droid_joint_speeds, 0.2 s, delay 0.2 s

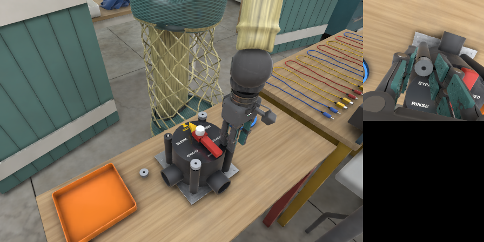R joints 131 14 -31 109 34 -26 -46, 604 -565 160, 1 -1 -100, -26 -97 0, 32. Torso joints 712. Camera 749 -975 645, -45 55 -71, 77 63 0

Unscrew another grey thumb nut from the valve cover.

[-0.07, -0.01, -0.05, -0.17, -0.06, -0.18, 0.07, 0.71, 0.000]
